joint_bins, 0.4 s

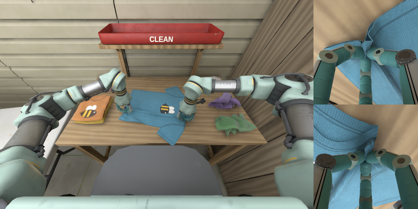R joints 90 37 -104 111 -122 92 57, 457 -161 22, 0 0 -100, -99 17 0, 1, tips 0 -9 143, 7 4 142, -7 4 142. L joints 72 36 -75 97 -144 118 9, 516 186 22, 0 0 -100, 99 -17 0, 2, tips 0 9 143, 8 -5 142, -7 -4 142. Torso joints 266. Base. Head 0 48. Camera 106 0 540, 66 0 -75, 0 -100 0

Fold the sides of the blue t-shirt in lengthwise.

144 130 134 132 140 141 120 52 128 128 128 128 128 128 128 128 128 145 130 128 136 135 143 130 50 128 128 128 128 128 128 129 128 127 128 128 128 128 128 128
